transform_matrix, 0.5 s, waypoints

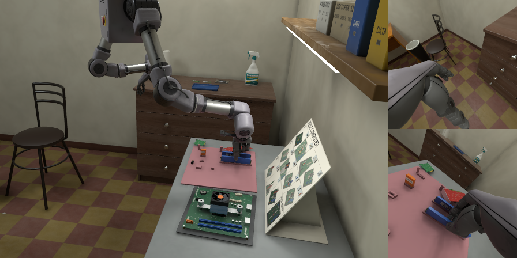R 394 -428 43, 1 2 -100, 50 87 2, 2, tips 15 38 124, 21 55 125, 5 55 126, -11 40 64, -27 37 57. L 219 359 139, 39 3 -92, 69 -67 27, 96, tips 15 12 123, 26 -105 124, 5 -106 125, -16 -106 122, -40 -102 103. Base. Camera -296 -1589 713, 36 85 -38, 93 -37 4
right matrix: -0.869 0.495 0.008 0.394 0.495 0.869 0.020 -0.428 0.003 0.021 -1.000 0.043; gripper: 0.002; thumb: 0.015 0.038 0.124; index: 0.021 0.055 0.125; middle: 0.005 0.055 0.126; ring: -0.011 0.040 0.064; little: -0.027 0.037 0.057
left matrix: 0.610 0.692 0.385 0.219 0.743 -0.669 0.026 0.359 0.276 0.270 -0.922 0.139; gripper: 0.096; thumb: 0.015 0.012 0.123; index: 0.026 -0.105 0.124; middle: 0.005 -0.106 0.125; ring: -0.016 -0.106 0.122; little: -0.040 -0.102 0.103
base: 0.000 0.000 0.000

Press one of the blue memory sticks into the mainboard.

right matrix: -0.865 0.502 0.009 0.394 0.503 0.864 0.020 -0.429 0.003 0.022 -1.000 0.055; gripper: 0.000; thumb: 0.017 0.053 0.120; index: 0.020 0.049 0.123; middle: 0.005 0.046 0.122; ring: -0.011 0.041 0.058; little: -0.027 0.038 0.053
left matrix: 0.610 0.692 0.385 0.219 0.743 -0.669 0.026 0.359 0.275 0.271 -0.922 0.139
